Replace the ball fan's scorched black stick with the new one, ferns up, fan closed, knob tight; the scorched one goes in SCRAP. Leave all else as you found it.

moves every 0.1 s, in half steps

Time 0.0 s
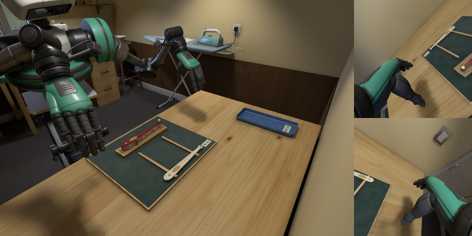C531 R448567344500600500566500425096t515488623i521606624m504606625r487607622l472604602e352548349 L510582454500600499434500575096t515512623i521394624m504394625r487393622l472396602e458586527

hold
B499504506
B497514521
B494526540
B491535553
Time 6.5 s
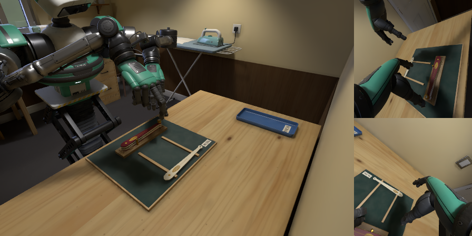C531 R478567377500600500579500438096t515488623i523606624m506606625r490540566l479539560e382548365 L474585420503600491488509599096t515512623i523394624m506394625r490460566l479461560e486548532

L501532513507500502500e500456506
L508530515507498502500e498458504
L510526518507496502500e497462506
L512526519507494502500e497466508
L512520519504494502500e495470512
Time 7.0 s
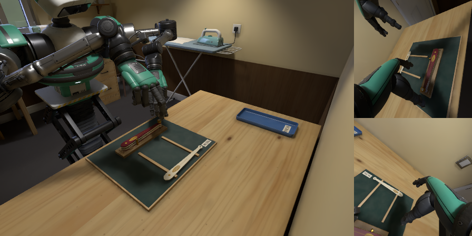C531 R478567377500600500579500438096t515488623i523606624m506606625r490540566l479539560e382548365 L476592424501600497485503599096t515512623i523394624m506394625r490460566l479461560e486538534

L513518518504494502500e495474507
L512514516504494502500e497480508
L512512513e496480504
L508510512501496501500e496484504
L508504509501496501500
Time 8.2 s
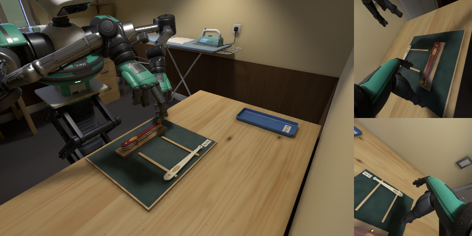C531 R478567377500600500579500438096t515488623i523606624m506606625r490540566l479539560e382548365 L479596429500600500480500598096t515512623i523394624m506394625r490460566l479461560e484532536

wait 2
R487512509500488500500t500505501i501492501m500495500 L499510499t500495501i500508501m500505500
R475526517500476500500 L499522499t500493501i500511501m500508500
R463540522500468500500t500504501i500493501m500495500 L500536497t500489501i501514501m500512500
R462544526500466500500t500507500i500495500m500495500 L502542496t500487500i501512500m500512500
R460546528500464500500i500495500m500495500 L502542496t500488500i500511500m500512500e505508488
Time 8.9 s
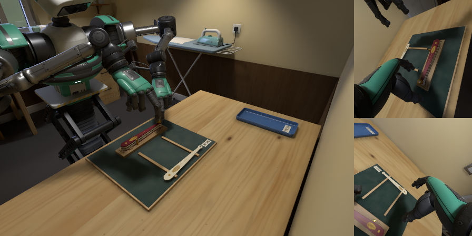C531 R472574381500600499589499455089t515494624i524596626m506600625r490540566l479539560e374553362 L479602428500600500480500598077t515500624i524410626m506406625r490460566l479461560e485534535

R462544526501462501500t500505500i500496500m500495500 L500532497500506500500t500488500i500511500m500512500
R465538524501466501500t500506500i500496500m500495500 L500518500500530500500t500487500i500511500m500512500
R468532521501470499500t500506500i500495500m500495500 L500506500500558500500t500488500i500512500m500512500
R471532521500472500500t500506500m500495500 L500500500500574500500t500489500i500511500m500512500
R471532518500474500500t500506500i500496500m500495500 L499498499500580500500t500490500i500506500m500505500
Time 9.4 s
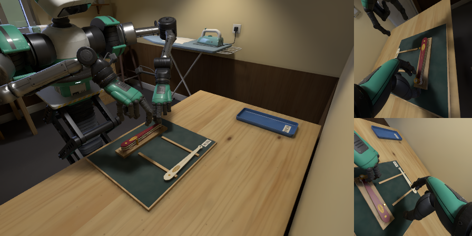C531 R463584387500600499598499482071t515504624i524588625m506592625r490540566l479539560e363558359 L479607428500600500512500599040t515482624i524428626m506425625r490460566l479461560e486536533

R471532518501474501500t500506500i500495500m500495500 L500498500499582501500t500498500i500503500m500505500e507540478
R468536521501470501500t500505500m500495500 L500498500500588503500t500497500m500504500
R466540525500466500500t500505500i500495500m500495500 L499498501500598503500i500502499m500502499l500500499
R465546524500464500500t500505500i500495500m500495500 L500498500500608500500t500490498i499505499m500504499r500499498l500500498
R468546521501466499500i500495500m500495500 L500500500500610500500t500499500i500501500m500501500r500499500l500500499e506514405
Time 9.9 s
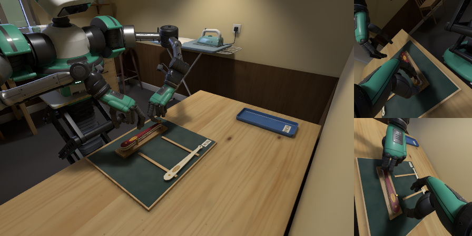C531 R455593392500600499600500508056t515512624i524581626m506584625r490540566l479539560e354561358 L479607428500600500579500562028t515475624i524433625m506431625r490460565l479461559e488544521

R474546516501474501500t500504500i500495500m500495500 L501498499500610500500t500495499i500502500m500503500r500500499
R482550510501486501500t500504500i500495500m500495500 L503498500501610501500t500503501i500497501m500499501r500500501l500500501
R491548508t500504500i500495500m500495500 L503498500501610501500e485494397
R496546504t500504500i500495500m500495500 L503500500503610500500r500500501
R499534501t500504500i500495500m500495500 L503496500501610499500i500499500e476482411
